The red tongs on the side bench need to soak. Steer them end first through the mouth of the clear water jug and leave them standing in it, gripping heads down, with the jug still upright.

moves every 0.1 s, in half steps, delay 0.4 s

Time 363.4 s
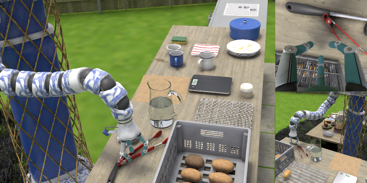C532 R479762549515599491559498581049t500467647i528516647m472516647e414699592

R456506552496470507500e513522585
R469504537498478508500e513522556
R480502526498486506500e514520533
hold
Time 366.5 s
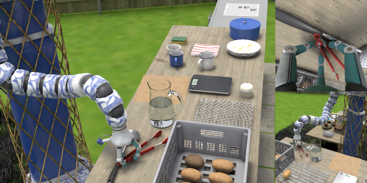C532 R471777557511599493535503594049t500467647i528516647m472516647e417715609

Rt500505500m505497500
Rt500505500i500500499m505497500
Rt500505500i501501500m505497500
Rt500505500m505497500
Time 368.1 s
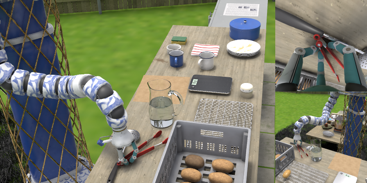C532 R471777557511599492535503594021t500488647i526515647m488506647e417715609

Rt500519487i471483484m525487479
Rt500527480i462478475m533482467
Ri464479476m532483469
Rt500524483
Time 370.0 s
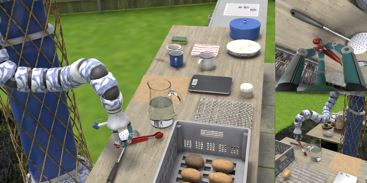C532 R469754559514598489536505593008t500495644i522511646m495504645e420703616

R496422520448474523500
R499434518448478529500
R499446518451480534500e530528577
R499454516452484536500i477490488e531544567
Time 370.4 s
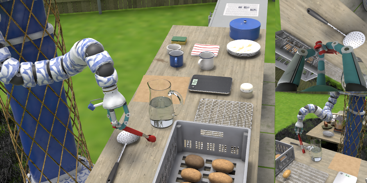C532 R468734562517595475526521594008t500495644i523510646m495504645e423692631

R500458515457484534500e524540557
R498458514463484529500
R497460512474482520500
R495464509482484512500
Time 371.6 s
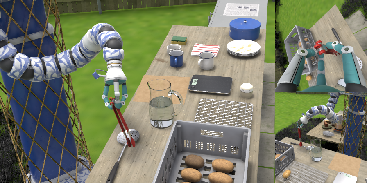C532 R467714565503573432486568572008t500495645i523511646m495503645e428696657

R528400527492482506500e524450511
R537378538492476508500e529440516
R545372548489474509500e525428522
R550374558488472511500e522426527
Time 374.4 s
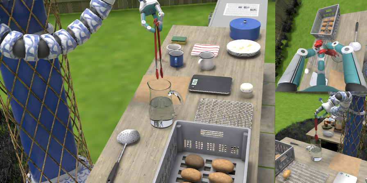C532 R512662628531560426438572532008t500495645i522512646m495503645e441662683

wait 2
R496506499
R499516498
R500538494
R503560490499500502500
R502588492
R501606496
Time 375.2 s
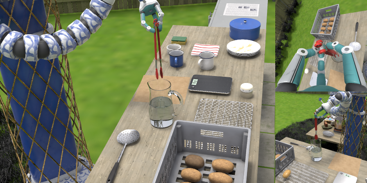C532 R512662628531560426438572532008t500495645i522512646m495503645e441663683

R500620500
R498628501
R496628501e479598517
R498630501
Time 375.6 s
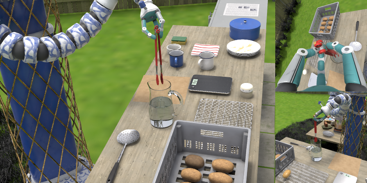C532 R513671627531560426438571532008t500494645i522512646m495503645e440669683

R498624501
R497620503
R495600503
R498576501
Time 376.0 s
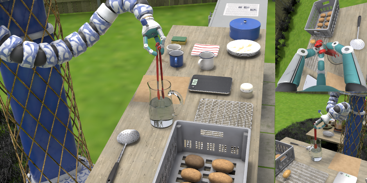C532 R513691627531560426438571532008t500495645i522512646m495503645e436684685

R498556501
R498540501
R498524501
R498514501
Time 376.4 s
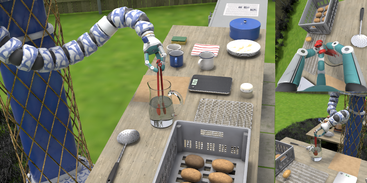C532 R513710627531560426438571532008t500494645i522512646m495503645e433697687

hold
hold
hold
hold
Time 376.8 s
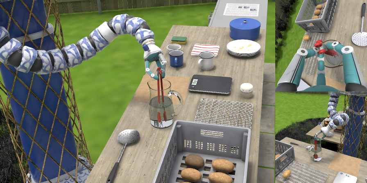C532 R513718627531560426438571532008t500494645i522512646m495503645e431703687

Rt500512492i480490489m517490486
Rt500497498i489495495m503498495
Rt500482502i500501500m485509501
Rt500480502i504503501m479513502
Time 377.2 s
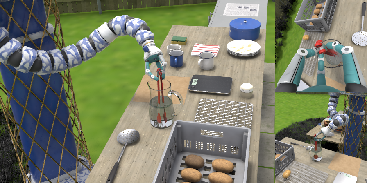C532 R513719627531560426438571532008t500494645i522512646m495503645e431703687

Rt500476502i504502501m479516502
Rt500487501m485511501
Rt500495500i502501500m495503500
hold
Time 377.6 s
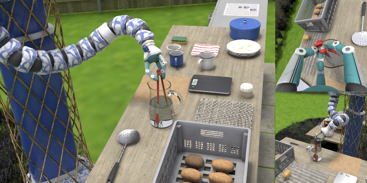C532 R513719627531560426438571532016t500489644i524514646m491502644e431703687

R498494501m502498500
R497484503
R495462511t500487500i511506500m490506500
R490438520t500484500i513508500m487508500
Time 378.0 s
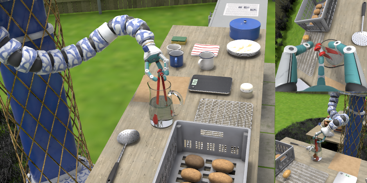C532 R513719627531560426438571532049t500468647i527516647m471517647e431703687

R485416531i512507500m488507500
R480404542
R478402550
R476406556
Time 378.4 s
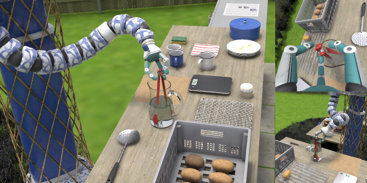C532 R513717627531560426438571532050t500466647i529516647m471517647e431702687

R477420552
R480440540
R486462527
hold
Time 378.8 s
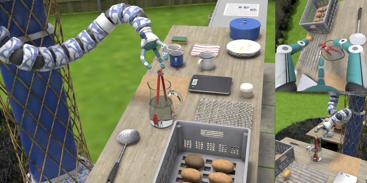C532 R510703633531560426438571532077t500453646i540523647m460523647e431693691

hold
hold
hold
hold
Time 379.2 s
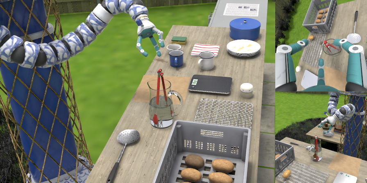C532 R508693640531560426438571532077t500453646i540523647m460523647e430685696

hold
hold
hold
hold
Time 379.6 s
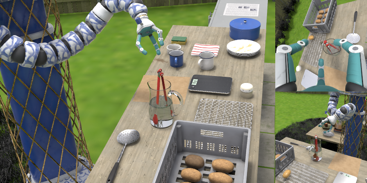C532 R507692640531560426438571532077t500453646i540523647m460523647e430685697

hold
hold
hold
hold
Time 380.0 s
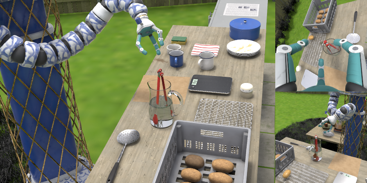C532 R507692640531560426438571532077t500453646i540523647m460523647e430685697

done
